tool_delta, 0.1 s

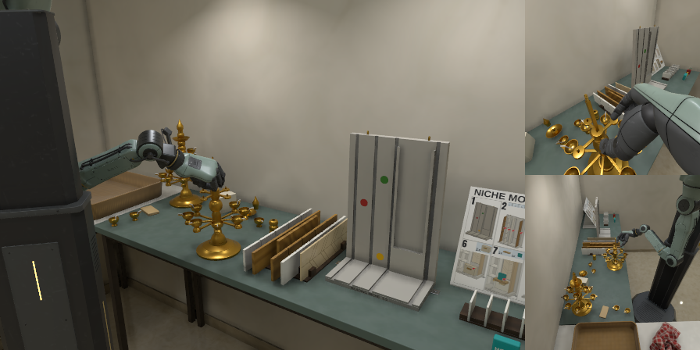R -186 418 1306, 7 77 64, 99 1 -12, 28, tips 19 23 148, 20 89 150, 8 52 89, -13 48 80. Base. Camera 1484, -1 29 96, 100 3 0

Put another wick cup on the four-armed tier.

R499474484507491491505t500497500i500503500m500499500r500500500 B500500500
